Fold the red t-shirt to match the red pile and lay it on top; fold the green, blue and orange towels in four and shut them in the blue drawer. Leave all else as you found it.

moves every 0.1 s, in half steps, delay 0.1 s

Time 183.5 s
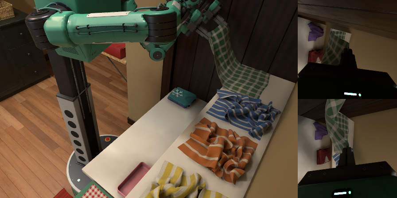C541 R574613492582554479552416486002e505568416 L602613527576553462548415476002e513664553

R485494507498500498500 B461511497
B451514497
B445516497
B443517496
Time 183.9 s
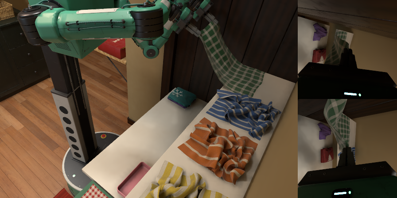C541 R557613503582553478551415487002e488567429 L586613538576553461547415476002e497664566

B445516496
B451514497
B459511497
B470508498
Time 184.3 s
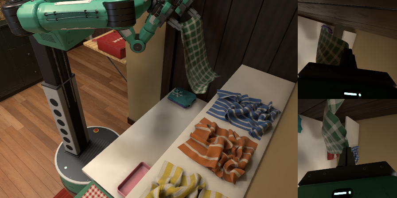C541 R539613517582553477551415486002e469568441 L568613552575553460547415476002e480664579

B483505499
B495504496
B500509484
B501519466
